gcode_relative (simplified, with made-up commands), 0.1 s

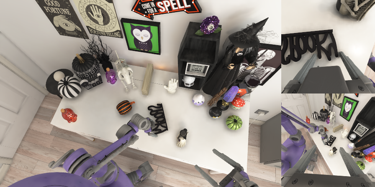R 364 -59 471, -12 76 -64, 99 14 -2, 80. L 299 251 14, 30 -11 -95, -34 -94 0, 80. Camera 190 -41 1213, 12 42 -90, 87 -49 -11

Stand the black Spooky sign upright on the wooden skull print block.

T2 G91 G1 X-0.4 Y-0.5 Z1.1 A-1.8 B-4.6 C0.0 S80.0
